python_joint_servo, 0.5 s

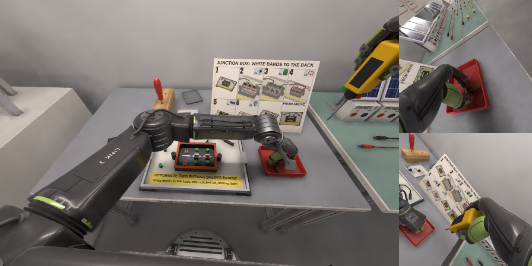R joints 119 69 -77 90 99 -93 6, 455 -379 331, 0 0 -100, 94 34 0, 36, tips 17 20 124, 22 71 126, 3 71 125, -12 67 121, -28 67 109. L joints 79 -11 -91 76 67 -51 18, 391 -270 7, 2 -4 -100, -27 96 -4, 23, tips 15 -28 124, 24 -67 125, 7 -66 125, -10 -42 58, -22 -41 53. Torso joints 392. Base. Head 4 48. Camera 101 1 478, 66 5 -75, 7 -100 0
right.servo_j([2.075, 1.205, -1.337, 1.574, 1.723, -1.627, 0.097])
right.gripper.move(0.036)
right.move_thumb(0.017, 0.020, 0.124)
right.move_index(0.022, 0.071, 0.126)
right.move_middle(0.003, 0.071, 0.125)
right.move_ring(-0.012, 0.067, 0.121)
right.move_little(-0.028, 0.067, 0.109)
left.servo_j([1.371, -0.200, -1.580, 1.329, 1.174, -0.891, 0.307])
left.gripper.move(0.023)
left.move_thumb(0.015, -0.028, 0.124)
left.move_index(0.024, -0.067, 0.125)
left.move_middle(0.007, -0.066, 0.125)
left.move_ring(-0.010, -0.042, 0.058)
left.move_little(-0.022, -0.041, 0.053)
torso.move(0.392)
base.move(0.000, 0.000, 0.000)
head.move(0.065, 0.844)

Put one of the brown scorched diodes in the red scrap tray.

right.servo_j([2.077, 1.204, -1.336, 1.573, 1.723, -1.629, 0.097])
right.gripper.move(0.021)
right.move_thumb(0.017, 0.055, 0.112)
right.move_index(0.021, 0.052, 0.120)
right.move_middle(0.004, 0.061, 0.122)
right.move_ring(-0.012, 0.062, 0.120)
left.servo_j([1.392, -0.198, -1.561, 1.341, 1.189, -0.912, 0.308])
left.gripper.move(0.026)
left.move_thumb(0.015, -0.026, 0.124)
left.move_index(0.024, -0.066, 0.125)
left.move_middle(0.007, -0.068, 0.125)
left.move_ring(-0.010, -0.041, 0.064)
left.move_little(-0.022, -0.040, 0.058)
head.move(0.068, 0.843)
